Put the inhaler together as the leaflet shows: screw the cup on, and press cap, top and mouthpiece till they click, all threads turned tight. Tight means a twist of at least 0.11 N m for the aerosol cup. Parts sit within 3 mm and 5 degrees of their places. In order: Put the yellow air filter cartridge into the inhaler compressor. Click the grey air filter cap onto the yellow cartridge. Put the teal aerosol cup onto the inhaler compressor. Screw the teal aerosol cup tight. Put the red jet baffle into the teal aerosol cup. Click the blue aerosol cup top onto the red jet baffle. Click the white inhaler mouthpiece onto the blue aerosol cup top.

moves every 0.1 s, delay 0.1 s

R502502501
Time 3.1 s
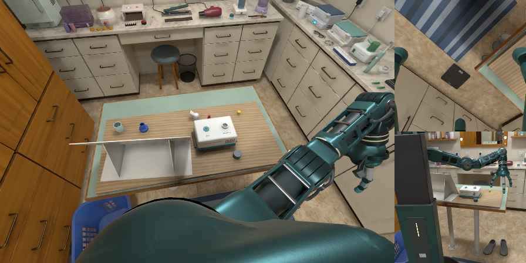C554 R620638313500600500460500592148t500416653i573542653m427542653e561595291 E476555

R502499501
R502493501e500492500
R501485501e499484500
R501479501e500478500
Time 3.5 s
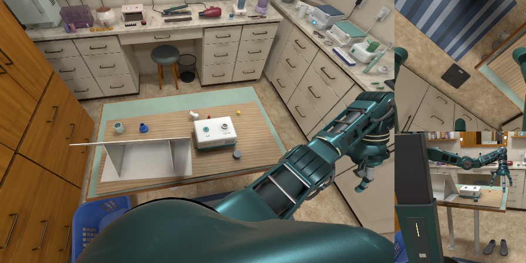C554 R620638313500600500460500592148t500416653i573542653m427542653e561595291 E476555

R501475500e500476501
R502476500e501476500
R503478500e501477500
R502480500e500479500
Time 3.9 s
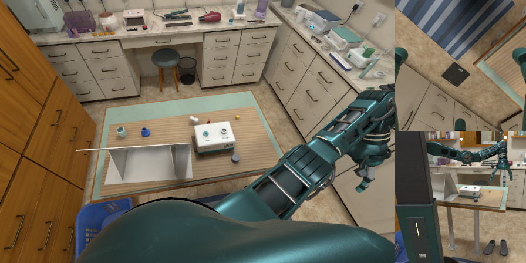C554 R620637313500600500460500592148t500416653i573542653m427542653e561595292 E476555

R502480501e500479500
R502482501e500479500
R502487501e499481500
R501494500e499489500
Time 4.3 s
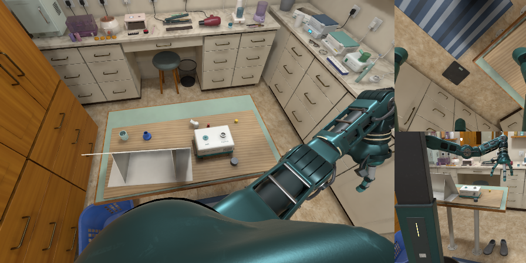C554 R620637313500600500460500592148t500416653i573542653m427542653e561594292 E476555

hold
R502502501
hold
hold
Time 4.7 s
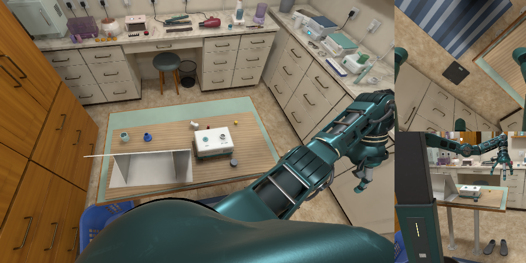C554 R620639313500600500460500592148t500416653i573542653m427542653e561595291 E476555

hold
B500500496
B500500488
B500500477
R504502500 B500500466
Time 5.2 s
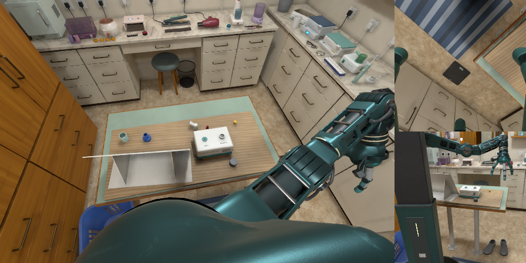C554 R621638313500600500460500592148t500416653i573542653m427542653e562595292 E476555

B500500456
B500500447
R520509509 B500500440
R520531507 B500500433
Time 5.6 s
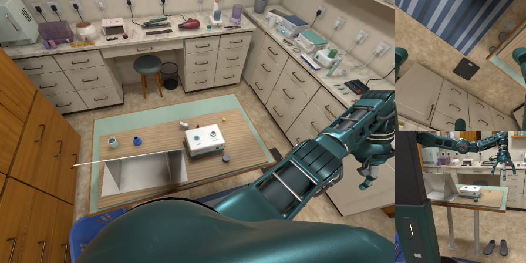C553 R630631318508600506460498592148t500416653i573542653m427542653e576587298 E476555

R509547500489500514500 B500500427
R490558489486499518500 B500500423
R478562481485499520500 B500500422
R477558480485499519500 B500500420
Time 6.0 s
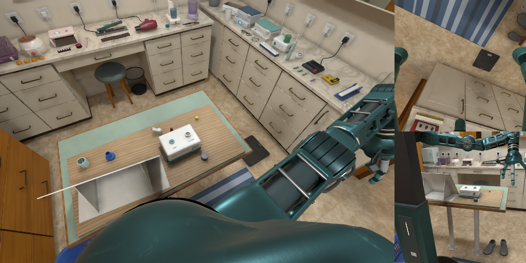C554 R632631318510599507460497592148t500416653i573542653m427542653e572582295 E476555

R484551485486499517500 B500500420
R487551492487500516500 B500500417
B501500421
B501500428
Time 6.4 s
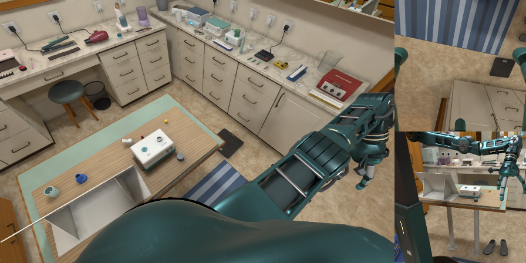C553 R625639319502600503460498592148t500416653i573542653m427542653e566584304 E476555

R485532501 B500500434
R494526497493500508500 B500500441
R504514495496500505500 B500500448
R511498498501500500500 B500500456
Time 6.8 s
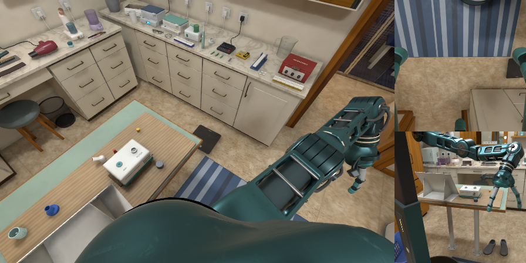C554 R620645314495600496460502592148t500416653i573542653m427542653e566587295 E476555

R513480505505500494500 B499500466
R506472505506500492500 B499500477
R498479501 B500500488
R494493499 B502500498
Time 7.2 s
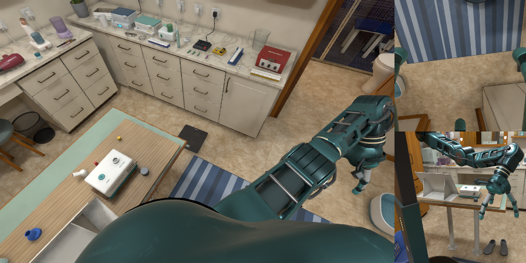C554 R620641312498600499460500592148t500416653i573542653m427542653e559593291 E476555

R498502502500501500500 B507500510
R504503506 B516501523
R505504510 B526501535
B534502544
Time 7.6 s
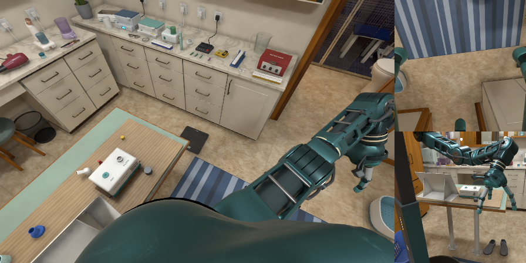C553 R621638316500600502461499592148t500416653i573542653m427542653e563594298 E476555

R507506519498499500500 B541502553
R511512519 B547503561
R509528511493499507500 B552503568
R497555498486499516500 B556504574
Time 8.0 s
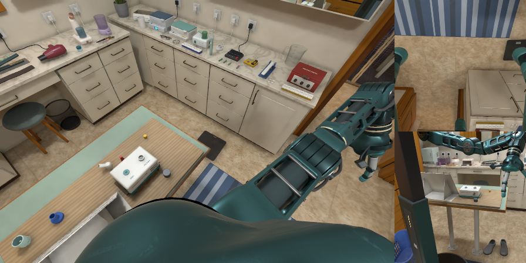C553 R627630324509599508460496591148t500416653i573542653m427542653e566586310 E476555

R483575488481499522500 B558504576
R476578483480499524500 B559504577
R475569480482499522500 B558504576
B556504575
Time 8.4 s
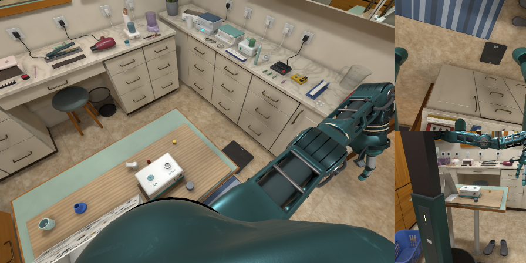C553 R626636323505600505459498591148t500416653i573542653m427542653e566584302 E476555

R494506490498501503500 B552504569
R507461497508501490500 B546503561
R500458494510501488500 B540502551
R490473491506501492500 B533502542
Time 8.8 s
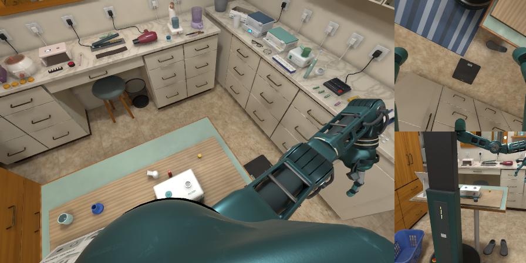C555 R615646310493600495459502591148t500416653i573542653m427542653e553594286 E476555

R490490495 B525501533
B516501520
R513505503 B507501508
R515507499
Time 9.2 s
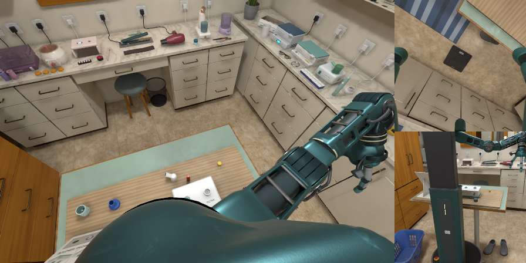C554 R621637313502600500460501592148t500416653i573542653m427542653e565596291 E476555

hold
R497497496501500500500
hold
hold
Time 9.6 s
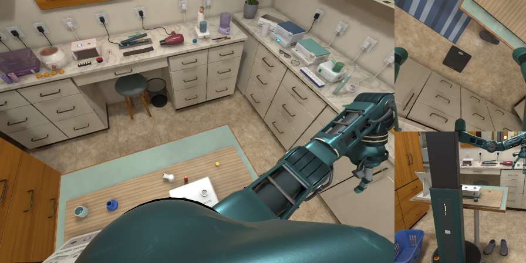C554 R619639313499600500460500592148t500416653i573542653m427542653e558595292 E476555

hold
R506504501
hold
hold
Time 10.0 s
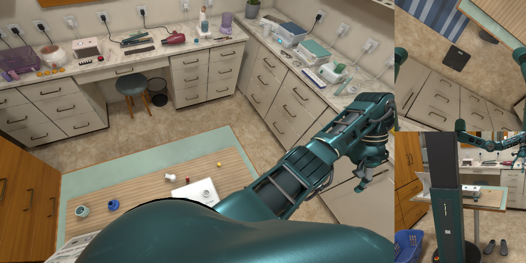C554 R620639312500600500460500592148t500416653i573542653m427542653e560595290 E476555

R488506504500496500500t500502500i498499500m502499500 B500500500
R478514510500492500500t500508500i493496500m507496500
R469524517500487500500t500512500i490494500m510494500
R464530522500484500500t500511500i490494500m510494500
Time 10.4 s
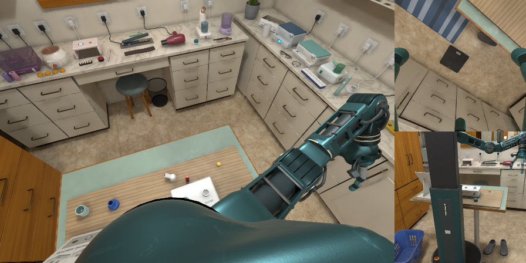C554 R616641315500600500455500589145t500419653i570540653m430540653e557600292 E476555

R458534523500481500500t500508500i491495500m509495500
R454534523500480500500t500505500i491495500m509495500
R452533523500480500500t500505500i491495500m509495500
R452533523500480500500t500506500i491495500m509495500
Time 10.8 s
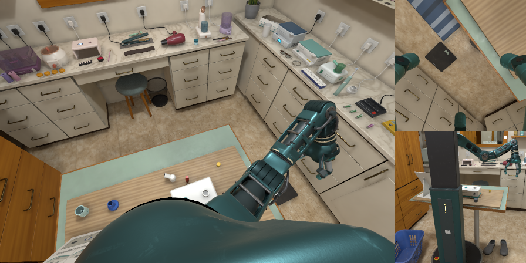C554 R598655324500600500432500574117t500432653i557533653m443533653e541617292 E476555

R452533523500479500500t500507500i490494500m510494500
R454533523500479501500t500508500i490494500m510494500
R453533523500479501500t500508500i490494500m510494500
R452533522500479500500t500508500i490494500m510494500
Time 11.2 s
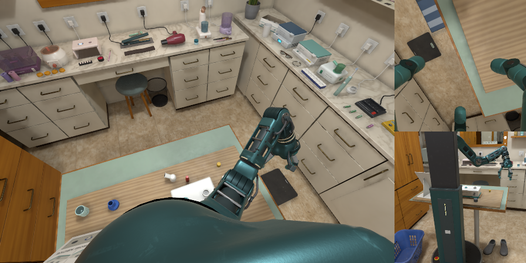C554 R580667333501600500415501553097t500439653i547527653m453527653e526629290 E476555

R452533521501480500500t500508500i490494500m510494500
R452533521501482500500t500508500i495497500m505497500
R452533522501484500500t500511500i495497500m505497500
R453533522500485501500t500512500m504498500
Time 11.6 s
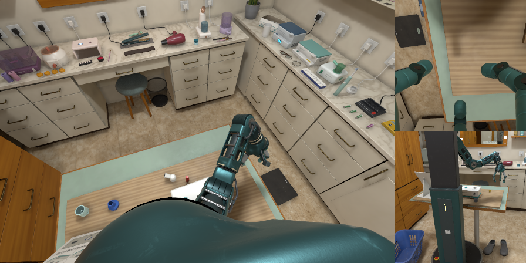C554 R557682344500600500402501521070t500450653i535520653m465520653e514635288 E476555

R454532521500488501500t500502499i496497499m504497499
R458531518501491500500t500510497i485491495m515491495
R470527513501495500500t500505500i499500500m501500500
R482522508t500508499i493496498m507496498
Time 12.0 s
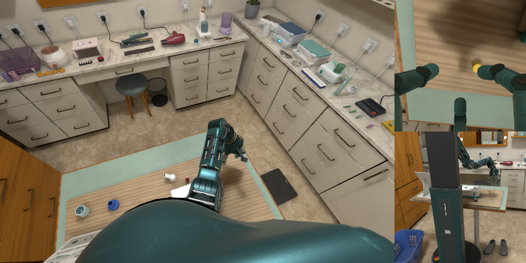C554 R537696352500600500400500503054t500460652i528516652m472516652e505636289 E476555

R492513504t500500501i507504502m493504502
hold
hold
R500501500500499500500
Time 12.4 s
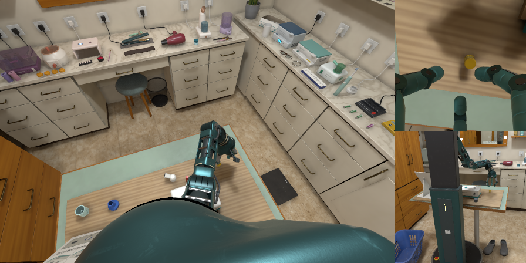C554 R532702355500600500400500501051t500465652i529517652m471517652e503635291 E476555

hold
R500501501500500500500
hold
E502501
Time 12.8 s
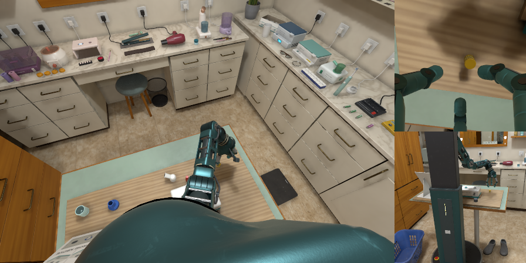C554 R532702355500600500400500501055t500465652i531518652m469518652e503635291 E476555

E519505
E548512
E579519
E600524
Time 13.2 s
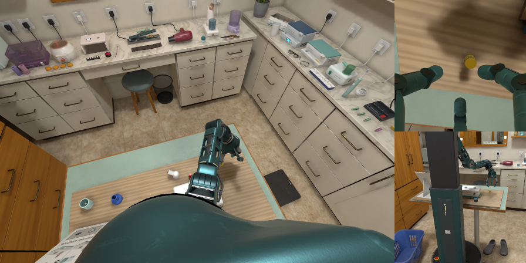C555 R541701352500600500400500508055t500465652i531518652m469518652e507634291 E480556

E601525
R500502500 E582520
E550512
hold
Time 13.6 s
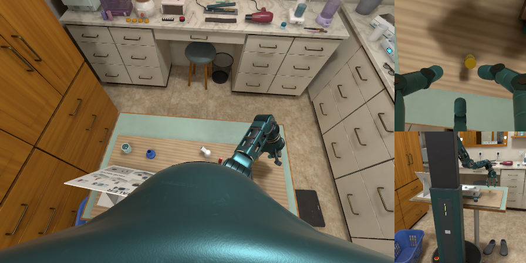C561 R585700328500600500412500547055t500465652i531518652m469518652e529633285 E504562

hold
hold
hold
hold
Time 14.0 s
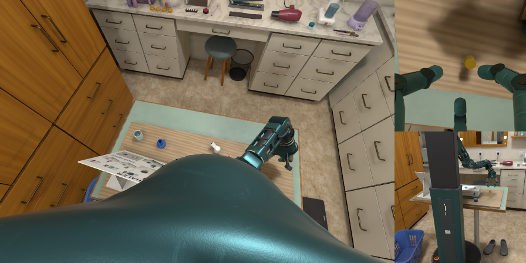C562 R592700321500600500416500554055t500465652i531518652m469518652e533633283 E509563

hold
R496506498t500503500i497498500m503498500
R492512495500501500500t500504500i496498500m504498500
R490517494500502500500t500504500i496498500m504498500
R490519495500502500500t500504500i496498500m504498500
R493520497i496498499m504498499
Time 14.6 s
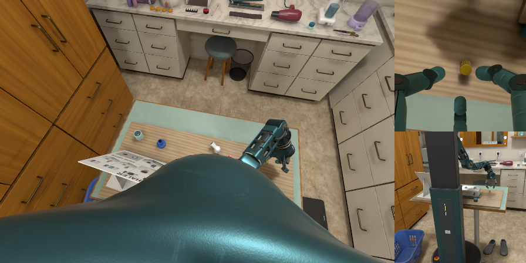C562 R589703320500600500417500555047t500468652i528516652m472516652e531634281 E509563

R498519499t500501500i499499500m501499500
R501514500t500502499i497498499m503499499
R501510501t500505499i494496498m506496498
Rt500501500i499499500m501499500
